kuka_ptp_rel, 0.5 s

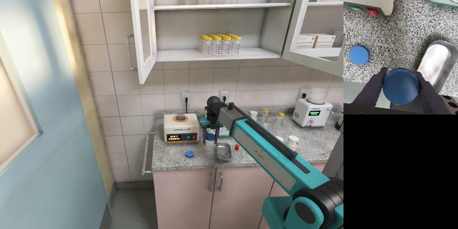R joints 69 98 89 0 -98 -160, 267 -563 103, 0 0 -100, -100 -1 0, 60. Torso joints 664. Camera 524 361 804, -2 -88 -47, -100 4 -2

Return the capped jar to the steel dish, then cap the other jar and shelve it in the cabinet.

PTP_REL {A1 7.41, A2 -0.02, A3 -21.9, A4 -0.04, A5 0.35, A6 -2.84}
GRIP(52.0)
